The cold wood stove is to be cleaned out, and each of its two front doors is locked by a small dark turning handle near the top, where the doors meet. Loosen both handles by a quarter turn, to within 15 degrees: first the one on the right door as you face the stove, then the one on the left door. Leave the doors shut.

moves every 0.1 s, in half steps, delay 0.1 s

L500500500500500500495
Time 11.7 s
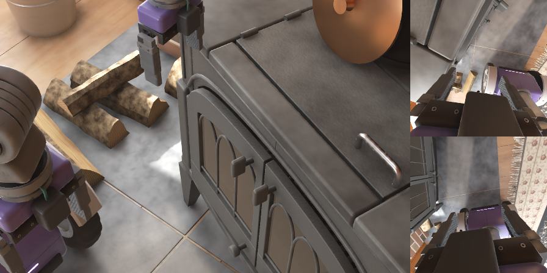C549 R447655345500600500440500420094e405534352 L480663433500600500440500420094e458533439

R498500496 L491504485498496499500
R492500491 L477508464492490497487
R485500480 L470518445485478493500
R478500470 L474530430476466489484
R471500462 L484538426470458486500
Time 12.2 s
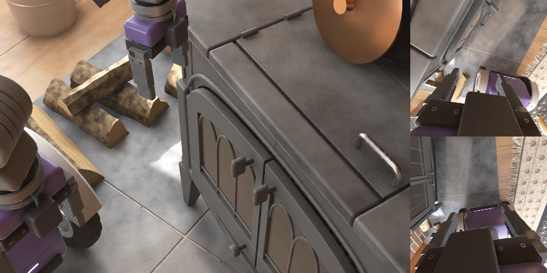C549 R443655340500600500440500420094e404533349 L474668420508599487457491410074e459535436

R466500455 L495542432468456482495
R463500453 L503544438468458479500
R465500451 L510542442468460479494
R466500455 L517542447468460479500
R470500461 L521542451466460478500
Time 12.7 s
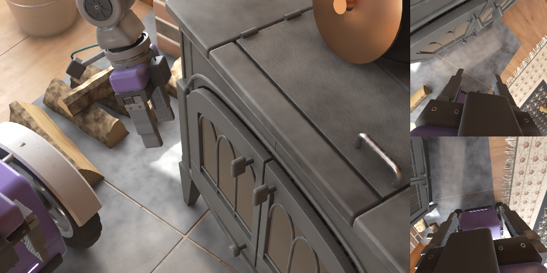C549 R434655327500600500440500420094e399531340 L476680404535588467491468406063e468554439

R476500469 L526538454465460477500
R485500478 L528536458466462475500
R492500488 L531534464466462475500
L532530466466462475500
L532528472466464475500
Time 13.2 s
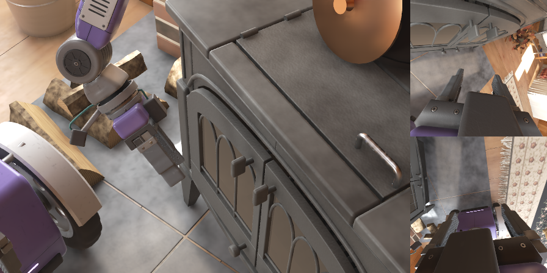C549 R431655323500600500440500420094e396531336 L484690393566564461513439422063e472584444

L533524475464464474500
L533520478464464474500
L535516482464464474500
L534512486464466474500
L532508489463466476500
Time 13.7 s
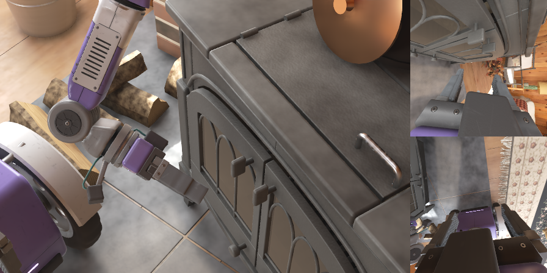C549 R431655323500600500440500420094e396531336 L493694388588537469518416449063e465612443

L531504494463466476500
L531500496463466476500
L530496501461468475500
L527494504461468475500
L522492505468472479500
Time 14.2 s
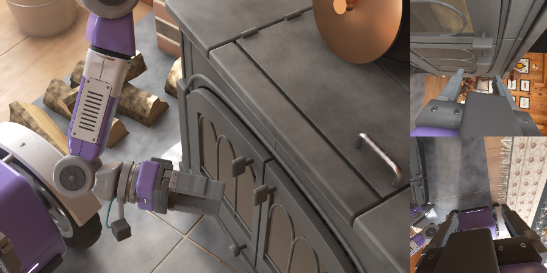C549 R431655323500600500440500420094e396531336 L501694387600505494505401491063e453631437

L515492504477480487500
L510494503486490492500
L504498501
hold
L500500500500500500500
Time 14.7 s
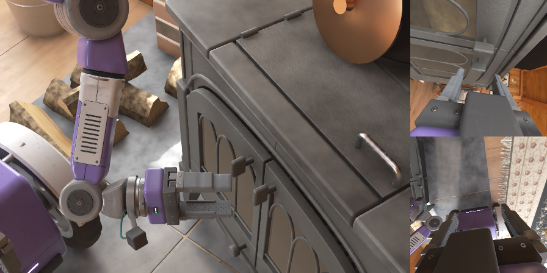C549 R431655323500600500440500420094e396531336 L503692388600500501500400500063e450634434

L500500500
L513502500
L532502502499498502500
L546502503
L553500501500500500500
L547500499
L534500502500500500470
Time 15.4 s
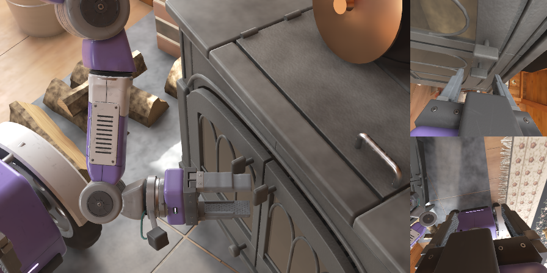C549 R431655323500600500440500420094e396531336 L514693388600500502500400500063e451633432

L520500501
hold
hold
hold
hold
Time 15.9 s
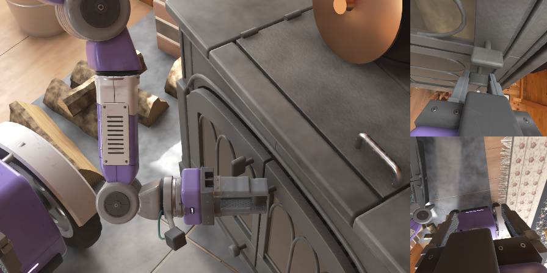C549 R431655323500600500440500420094e396531336 L517693388600500502500400500040e451633431

hold
L500502500511500506500
L500502500528500517490
L500504500544500528500
L500504503557500535500
L500504503566500539500
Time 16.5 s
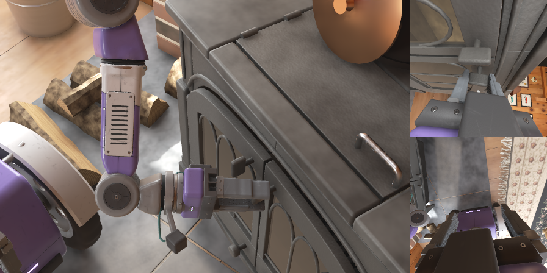C549 R431655323500600500440500420094e396531336 L517693388598518505518406470040e457626434

L500504503567500541500
L500504503567500541500
L499502504567500541500
L499502504567500541500
L499502504567500541500
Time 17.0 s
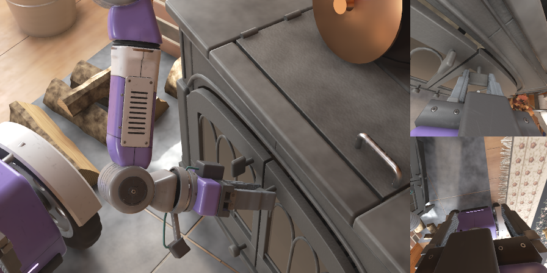C549 R431655323500600500440500420094e396531336 L517694389585545526546457423040e463614426

L500500503559500534500e495492452
L500500503547500527500
L502500501529500518500
L502498501512500507500
hold
